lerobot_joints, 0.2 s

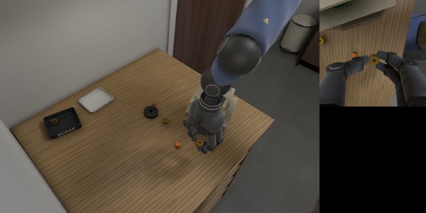R joints 128 19 -118 129 -57 19 23, 550 -8 98, 0 0 -100, -99 12 0, 15, tips 0 -19 176, 15 18 178, -15 18 178. Torso joints 592. Base. Camera 386 428 754, 41 -53 -74, -77 -63 3
{"j1.pos": 128.3, "j2.pos": 19.3, "j3.pos": -118.1, "j4.pos": 129.0, "j5.pos": -57.0, "j6.pos": 19.2, "j7.pos": 23.4, "grip.pos": 10, "thumb_x.pos": 0.0, "thumb_y.pos": -19.0, "thumb_z.pos": 176.2, "index_x.pos": 15.2, "index_y.pos": 18.5, "index_z.pos": 178.0, "middle_x.pos": -15.2, "middle_y.pos": 18.1, "middle_z.pos": 177.7, "t1.pos": 592.0, "forward.pos": 0.0, "left.pos": 0.0, "turn_left.pos": 0.0}

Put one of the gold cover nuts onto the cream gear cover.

{"j1.pos": 132.7, "j2.pos": 21.2, "j3.pos": -118.5, "j4.pos": 129.2, "j5.pos": -56.6, "j6.pos": 23.5, "j7.pos": 0.0, "grip.pos": 0, "thumb_x.pos": 0.0, "thumb_y.pos": -11.9, "thumb_z.pos": 173.5, "index_x.pos": 15.2, "index_y.pos": 12.8, "index_z.pos": 175.9, "middle_x.pos": -15.2, "middle_y.pos": 12.5, "middle_z.pos": 176.0, "t1.pos": 592.5, "forward.pos": 0.0, "left.pos": 0.0, "turn_left.pos": 0.0}
